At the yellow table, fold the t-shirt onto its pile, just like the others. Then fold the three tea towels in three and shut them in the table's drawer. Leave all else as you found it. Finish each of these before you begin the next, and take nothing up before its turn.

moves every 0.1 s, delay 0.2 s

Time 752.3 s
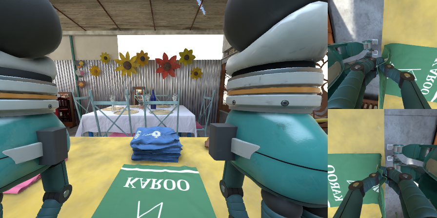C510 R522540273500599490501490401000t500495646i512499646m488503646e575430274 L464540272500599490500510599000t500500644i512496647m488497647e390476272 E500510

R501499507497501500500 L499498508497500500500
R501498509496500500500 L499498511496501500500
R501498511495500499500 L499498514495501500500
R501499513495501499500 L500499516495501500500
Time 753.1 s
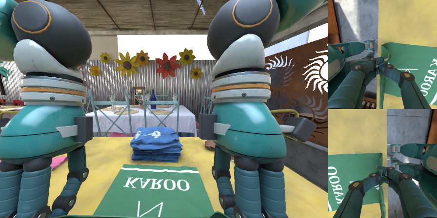C510 R523540281499598479499479402000t500495646i512499646m488503646e579437277 L465540283500598479501521598000t500500644i512496647m488497647e393477274 E500510

R501505515495501500500 L499506516495501500500
R501507515495500500500 L500507516495500501500
R501508515495500499500 L500508516495500501500e510502506
R501508515495501499500 L499508516495501500500
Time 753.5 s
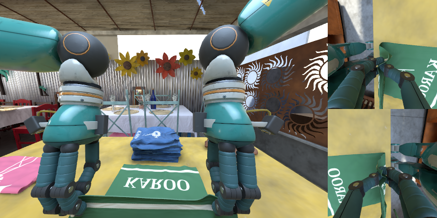C510 R523541287499596473498473404000t500495646i512499646m488503646e579443280 L465541289500596473502527596000t500500644i512496647m488497647e397480276 E500510

R500509514495501500500 L499508516496501500500
R501510513495501500500 L499510515496501501500
R501510513496501500500 L500511514496501501500
R500511513496500500500 L499511514496501500500
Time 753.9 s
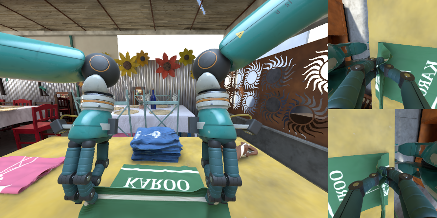C510 R523546294499594465497465406000t500495646i512499646m488503646e577450283 L465546297499594465503535594000t500500644i512496647m488497647e402482279 E500510

R501512513496500500500 L499512513496500500500
R501513512496501500500 L499513512495500500500
R501514511496501500500 L499514512495501501500
R500514510495500500500 L500514511496501501500
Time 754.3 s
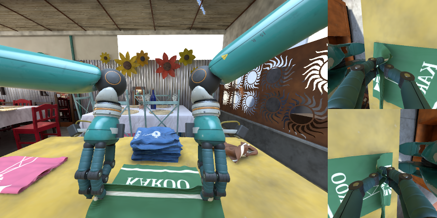C510 R523551300498591459496459409000t500495646i512499646m488503646e575457285 L465551302499591459504541591000t500500644i512496647m488497647e407486281 E500510

R500515509496500500500 L499515509497500500500
R500516508497500500500 L499516508497500500500
R500516507497500500500 L499516508497500501500
R500516507497500500500 L499516507497500501500
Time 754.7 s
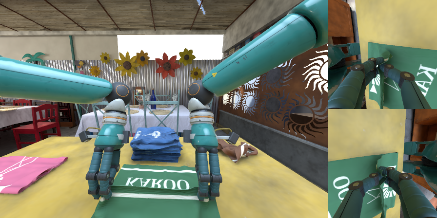C510 R523556303498589455496455411000t500495646i512499646m488503646e571466287 L465556306499589455504545589000t500500644i512496647m488497647e413490282 E500510

R500514505498500500500 L499514505498500500500
R500511503498500500500 L499512503498500500500
R500509502 L499509502
R500506502499500500500 L499506502
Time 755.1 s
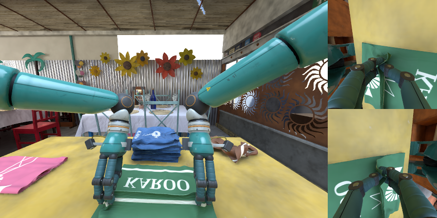C510 R523563306497587451496451413000t500495646i512499646m488503646e568472288 L465563308498587451504549587000t500500644i512496647m488497647e418494283 E500510

R500503501 L499503501
hold
hold
hold
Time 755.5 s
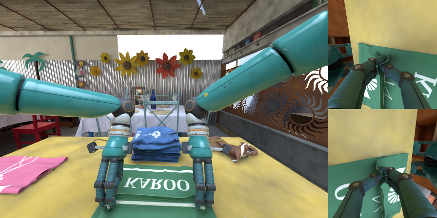C510 R523565306497587450496450413000t500495646i512499646m488503646e567474288 L465564309498587450504550587000t500500644i512496647m488497647e419495283 E500510

R500498499 L499497499
R500495498501500499500 L499494499
R500491497 L499490498501500500500
R500489495502500500500 L499487496502500500500e490488500
R500485493503500500500 L499483494503500500500
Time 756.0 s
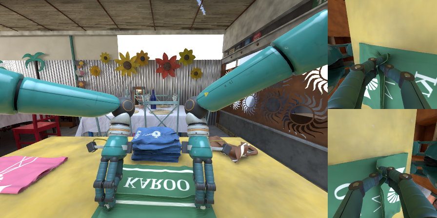C510 R523563306498587451496451413000t500495646i512499646m488503646e568472288 L465562308498587451504549587000t500500644i512496647m488497647e418494283 E500510

R500483492504500500500 L499480493504500500500
R500482490504500500500e507476496 L499479491504500500500
R499482488503500499500 L499480490504500500500
R499482487504500499500 L499480489504500500500
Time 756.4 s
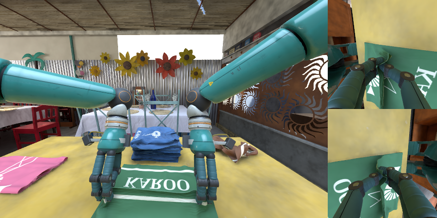C510 R523556302498590456496456410000t500495646i512499646m488503646e572464287 L465555306498590456504544590000t500500644i512496647m488497647e412488282 E500510

R500484486504500500500 L499481487504500500500
R500484485505500500500 L499481486504500500500
R499485483505500500500 L498483485504500500500
R499486482504500499500 L498484483504500500500
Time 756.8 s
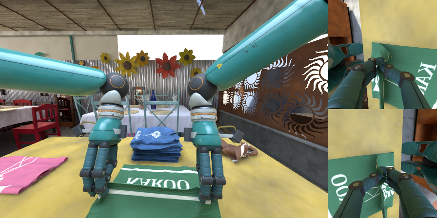C510 R523550297498593462496462407000t500495646i512499646m488503646e575454284 L465547300498593462504538592000t500500644i512496647m488497647e405483280 E500510

R499487481504501499500 L498485482505500499500
R499489480505500500500 L498489481505500499500
R499490479505500500500 L498493479505500500500
R500492479504500499500 L498497478504500500500
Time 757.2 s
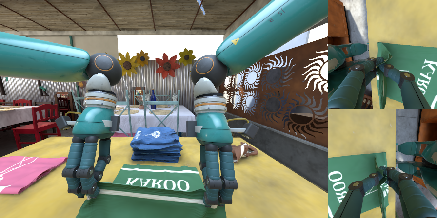C510 R522544289498595469496469405000t500495646i512499646m488503646e578446281 L464541293499595469505531595000t500500644i512496647m488496647e399480277 E500510

R500494479504500499500 L498499478504500500500
R499495479504500500500 L498500477504500500500e489494494
R500496479504500500500 L498501477504500500500
R500497480503500499500 L499503478503500500500
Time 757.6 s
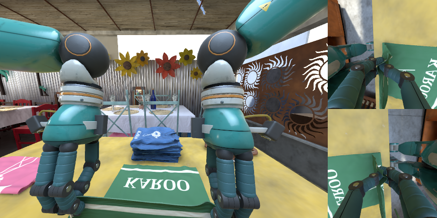C510 R522542281499597476496476403000t500495646i512500646m488503646e579439278 L464541284499597476505524597000t500500644i512496647m488496647e394478274 E500510

R500498482502500499500 L499506480502500500500
R500500485 L498509485
R500501489 L499511489
R500501493e496496499 L499509493
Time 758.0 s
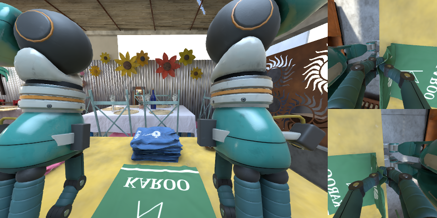C510 R521541274499598480495479402000t500495646i512500646m488503646e577435276 L464543276499598479505521598000t500500644i512496647m488496647e392478273 E500510

R500501495 L499507495500500500500
hold
hold
hold
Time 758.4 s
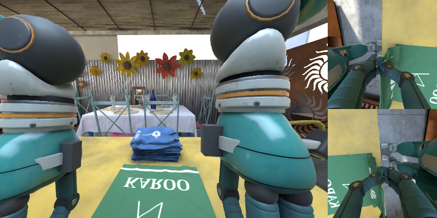C510 R521541272499598479495479402000t500495646i512500646m488503646e576434276 L464546274499598479505521598000t500500644i512496647m488496647e391480272 E500510

hold
hold
hold
hold
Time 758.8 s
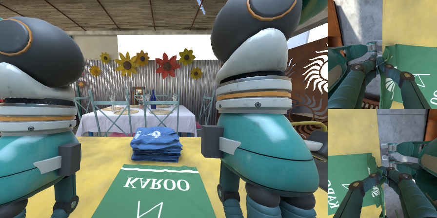C510 R521541272499598479496479402000t500495646i512500646m488503646e576434276 L464546274499598479505521598000t500500644i512496647m488496647e391480272 E500510

hold
hold
hold
hold
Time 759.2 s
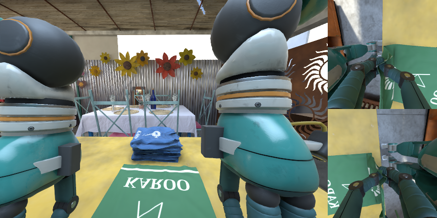C510 R521541272499598479496479402000t500495646i512500646m488503646e576434276 L464546274499598479505521598000t500500644i512496647m488496647e391480272 E500510

hold
R501499500 L499499502
R501499502 L499498504
R501499504499500500500 L500496507499500500500
R500499506 L500495509
R500499509498500500500 L499494512499500500500
R501499512 L499494515498500500500
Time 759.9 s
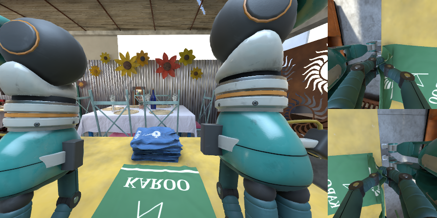C510 R521541273499598479496479402000t500495646i512500646m488503646e577435276 L464545276499598478505522598000t500500644i512496647m488496647e392479273 E500510

R501499514498500500500 L500496517
R501500515497500500500 L500498518498500501500
R501502516497500500500 L500500518497500501500
R501503516496500500500 L500502518496500500500
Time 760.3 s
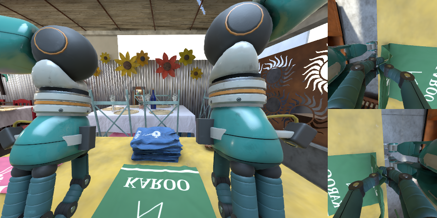C510 R521541279499597476496476403000t500495646i512500646m488503646e578438278 L464543283499597476505524597000t500500644i512496647m488496647e394479274 E500510

R501504516496500500500 L500503517496500500500
R501506517496500500500 L500504516496500500500
R501507517496500500500 L500505516496500501500
R501508516496500500500 L500506516496500501500
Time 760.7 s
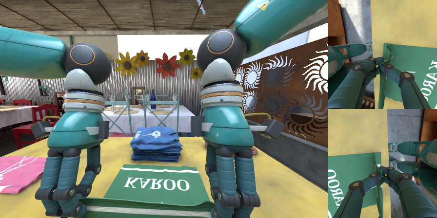C510 R522543287498595470496470405000t500495646i512499646m488503646e578444280 L464544291499595470504530595000t500500644i512496647m488496647e398481277 E500510

R501508516496500500500 L500507515496501500500
R501508515496500500500 L500508514496501500500
R500510514496500500500 L500509513496500501500
R500511514496500500500 L500509513497500501500
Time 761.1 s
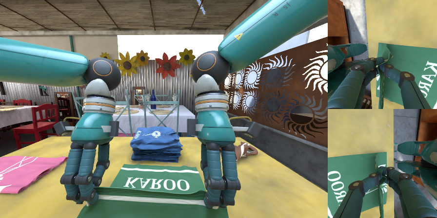C510 R522546293498594465496465407000t500495646i512499646m488503646e577450283 L464546297499593464505536593000t500500644i512496647m488497647e403483279 E500510

R501512513496500500500 L500510512497500500500e511503505
R501512513497500500500 L500511511497500500500
R500513512497500500500 L500512511497500500500
R500514511496500500500 L500513510496500500500
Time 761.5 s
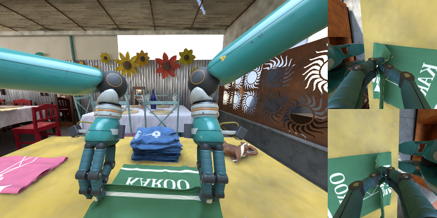C510 R522551299498591459496459409000t500495646i512499646m488503646e574458286 L465551303498591459505541591000t500500644i512496647m488497647e408485281 E500510

R501515509496500500500 L500514510496500500500
R501516509497500500500 L500514509497500501500
R500516508497500500500 L500515508497500501500
R500516506497500500500 L500515507
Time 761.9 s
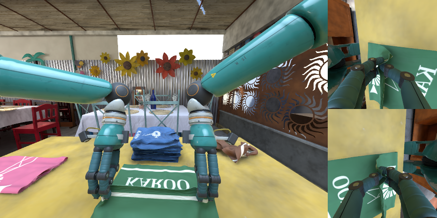C510 R523556303498589455496455411000t500495646i512499646m488503646e571466287 L465556306498589454504546589000t500500644i512496647m488497647e414490283 E500510

R500514505498500500500 L500514506498500500500
R500512504498500500500 L499512504498500500500
R500509502 L499509503
R500506501499500500500 L499506502
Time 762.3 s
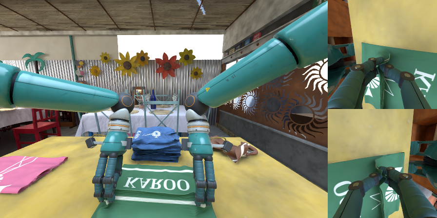C510 R523563306498587451496451413000t500495646i512499646m488503646e567473288 L465563309498587451504549587000t500500644i512496647m488497647e419494284 E500510

L500503501500500500500
hold
hold
hold
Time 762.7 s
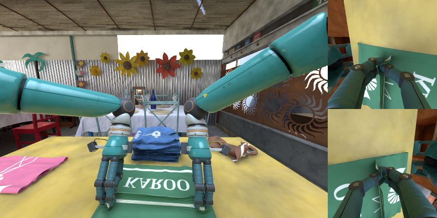C510 R523565306497587450496450413000t500495646i512499646m488503646e567475288 L465564310498587450504550587000t500500644i512496647m488497647e420495284 E500510

R500501501 L500500501
R500502501 L500500502
R501502502 L500501503
R501502503 L499501503
R500502502 L499502503
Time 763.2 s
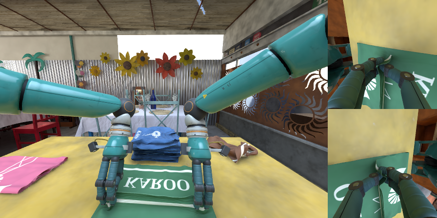C510 R523565307497587450496450413000t500495646i512499646m488503646e566475288 L465565311498587450504550587000t500500644i512496647m488497647e420495284 E500510

R500502502 L499502503
R500502502 L500502503
L500501502
R501501500
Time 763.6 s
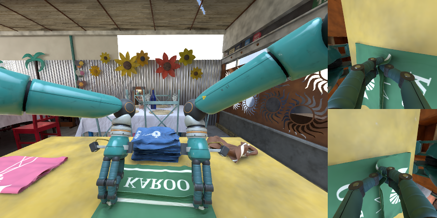C510 R522566308497587450496450413000t500495646i512499646m488503646e565476289 L465566312498587450504550587000t500500644i512496647m488497647e422495284 E500510

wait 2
R500500500
hold
Ri500482490m500482490 Lt500480487m500520489
Rt500517490i500491494m500489494 Lt500489492i500513492m500512492
R501500500501500500500t500499496i500507499m500505498 L500500501t500506499i500497498m500497498
R501500501t500487499i500513500m500515500 L500500501501500500500t500516501i500486499m500488499
R500499501502500500500t500484501i500520502m500516501 L500499501502500500500t500520503i500484501m500485501
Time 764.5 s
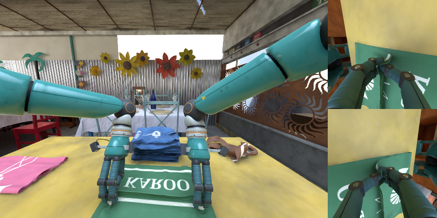C510 R523567308497587450496450413000t500495646i512500645m488503646e565476289 L465566312498587450504550587000t500501643i512496647m488497646e422495284 E500510

R499499501503500500500t500486502i500518502m500513502 L500499501503500500500t500521504i500484501m500484501
R499499502503500500500t500494501i500509501m500506501 L500499501503500500500t500509501i500493500m500492500
R500500501502500500500t500499500m500502500 L500500501503500500500t500501500i500499500m500497500
R500500501502500500500i500499500 L500500501502500500500m500501500
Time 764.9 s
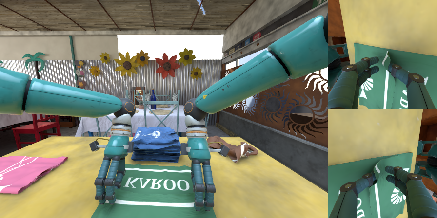C510 R523566308498588453496453412022t500479646i512519646m488519647e566475288 L465565313498588453504547588024t500521646i512480647m488481647e421495284 E500510

R500499501502500500500
Rt500501500 L500500501501500500500
hold
hold
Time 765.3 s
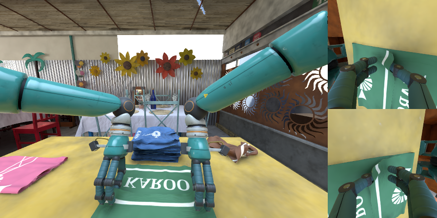C510 R523566309498590456496456410023t500479646i512519647m488519646e567474288 L465565313498590455504545589023t500521645i512481647m488481646e420494284 E500510

hold
R500500502502500500500 L501500501502500499500
R500500503505500499500 L501500503505500499500
R500500505508500499500 L500500504507500500500
R499501506510500500500 L500501506509500500500
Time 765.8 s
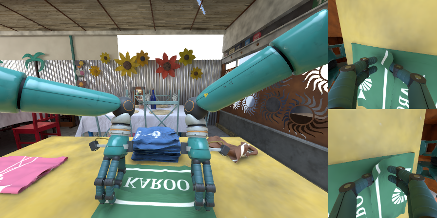C510 R523566309498591458496458409022t500480646i512519647m488519646e567472288 L465565314498591458504542591023t500521645i512481647m488481646e418494283 E500510

R500501509512500500500e501484499 L501501509512500499500e489492498
R500501511513500499500 L502501511513500499500
R499501511513500499500 L501500513513500499500
R500502511512501500500 L501503512513500499500
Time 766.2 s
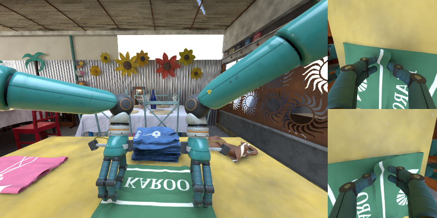C510 R523567313499596473496473404022t500480646i512519647m488520646e568466288 L465566317499596473505527596023t500521645i512481647m488481646e414491283 E500510

R500501512512500500500 L501502513513500500500
R500500512512500499500 L502500513512500500500
R499497511509500499500 L501496512508500499500
R500493511505500500500 L500493511505500499500
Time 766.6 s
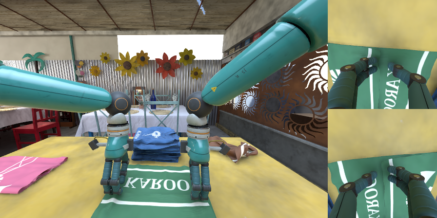C510 R523568319499600491496491401022t500480646i512519647m488520646e567461287 L466566323499600491505509600023t500521645i512481647m488481646e411490282 E500510

R500490509503500500500 L500491509503500500500
R500488506503500500500 L501489505503500500500
R500486501 L501487501
R500486498 L500486498
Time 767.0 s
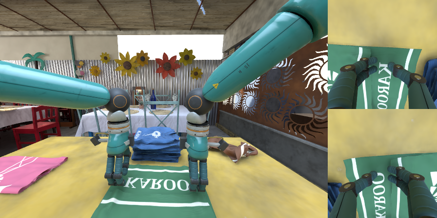C510 R522564323500600500495500400022t500480646i512519647m488520646e567458287 L466563328500600500505500600023t500521645i512481647m488481646e410488282 E500510

R500486496 L499486497
R500487494 L499488495
R500488492 L500489492
R500489491 L499489491
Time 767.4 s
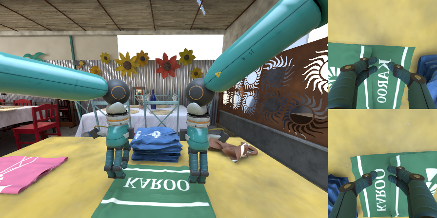C510 R523558322500600500496500400022t500480646i512519647m488520646e569453285 L466557327500600500505500600023t500521645i512481647m488481646e408485281 E500510

R500492492 L499491492
R500493493 L500493493
R501495495 L500495495
R500497496 L500497496e498494500
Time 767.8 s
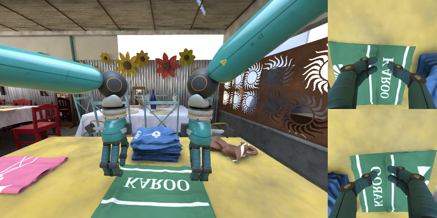C510 R523554318500600500495500400022t500480646i512519647m488520646e570449284 L466553323500600500505500600023t500521645i512481647m488481646e406483281 E500510

R500499498 L500499498
hold
hold
hold
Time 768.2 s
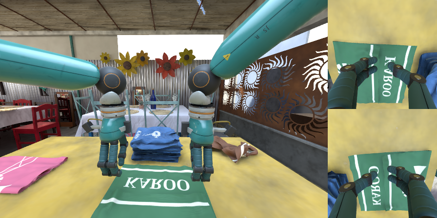C510 R523553317500600500495500400022t500480646i512519647m488520646e570447284 L466552322500600500505500600023t500521645i512481647m488481646e405481281 E500510

B500499500
B500496500
B500491500
B500486500
B500482500
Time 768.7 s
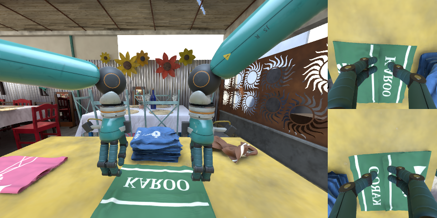C510 R523553317500600500495500400022t500480646i512519647m488520646e571448284 L466552322500600500505500600023t500521645i512481647m488481646e405481280 E500510

B500478500
B500475500
B500472501
B500469501
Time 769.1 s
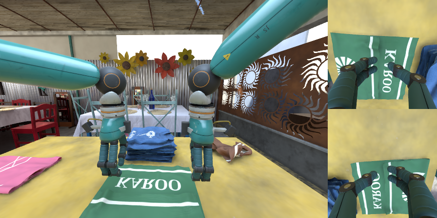C510 R523553317500600500495500400022t500480646i512519647m488520646e572448284 L466552322500600500505500600023t500521645i512481647m488481646e407481280 E500510

B501466500
B501465500
B500464500
B500463500
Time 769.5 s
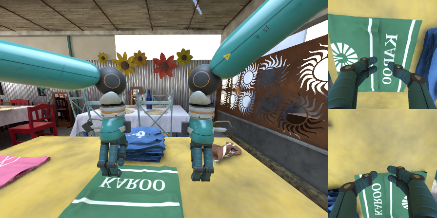C510 R523553317500600500495500400022t500480646i512519647m488520646e572448284 L466552322500600500505500600023t500521645i512481647m488481646e407481281 E500510

B500462500
B500463501
B500464501
L499500500 B500466500
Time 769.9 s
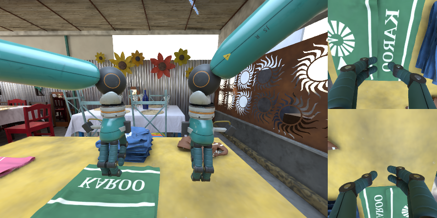C510 R523553317500600500495500400022t500480646i512519647m488520646e570448284 L466552322500600500505500600023t500521645i512481647m488481646e405481280 E500510

B500468500
B501471500
B501474500
B500477500
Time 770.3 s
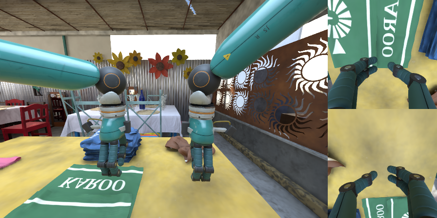C510 R523553317500600500495500400022t500480646i512519647m488520646e570448284 L466552322500600500505500600023t500521645i512481647m488481646e405481281 E500510

B500481501
B500485501
B500490500
B500494500
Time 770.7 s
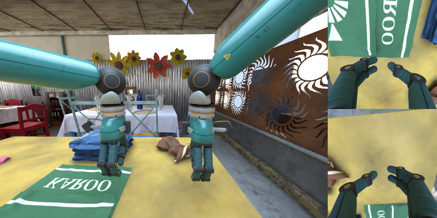C510 R523553317500600500495500400022t500480646i512519647m488520646e570448284 L466552322500600500505500600023t500521645i512481647m488481646e405481281 E500510

hold
hold
hold
hold
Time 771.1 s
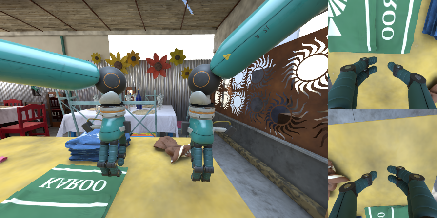C510 R523553317500600500495500400022t500480646i512519647m488520646e570448284 L466552322500600500505500600023t500521645i512481647m488481646e405481280 E500510

hold
R502497500500500502500t500497500i500503500m500502500 L503498501500499499500t500503500i500497500m500497500
R503493500500500505500t500494500i500506500m500506500 L506496503501497498500t500505500i500495500m500495500
R506488500501500508500m500505500 L510495505501495498500t500504500
